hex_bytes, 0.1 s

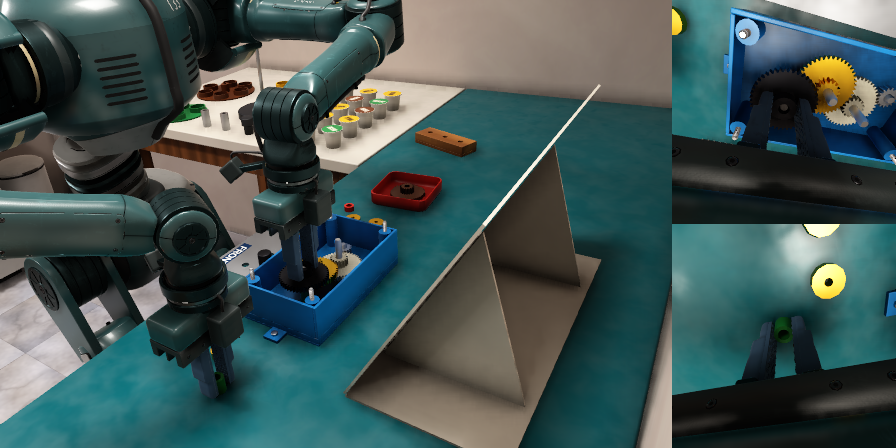R -172 469 487, -1 100 1, 54 0 84, 17. L -73 411 632, 0 100 0, 54 0 84, 24. Base. Camera 487, -3 49 87, 100 7 0

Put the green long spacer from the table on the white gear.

800800800800800800E118087FE821800800800D9B800800800
